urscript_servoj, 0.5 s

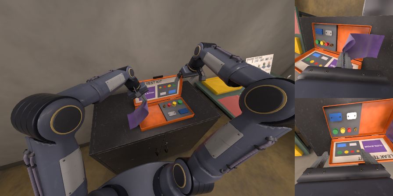R joints 10 8 -2 78 -14 70 -14, 489 -395 282, 34 0 -94, -1 100 0, 104. L joints -43 43 -13 72 14 64 28, 477 -133 198, 0 -42 -91, -1 91 -42, 3. Torso joints 534. Base. Camera 51 -25 651, 68 -20 -70, -28 -96 0
servoj([0.1766, 0.1381, -0.0407, 1.3664, -0.2516, 1.2170, -0.2471]) # right
rq_move(15) # right
servoj([-0.7584, 0.7467, -0.2316, 1.2601, 0.2524, 1.1111, 0.4893]) # left
rq_move(249) # left
set_torso([0.534])
set_base([0.000, 0.000, 0.0000])

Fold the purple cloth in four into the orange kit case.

servoj([-0.8389, 0.9393, -0.2400, 1.1063, 0.2947, 1.0659, 0.5697]) # left
rq_move(247) # left
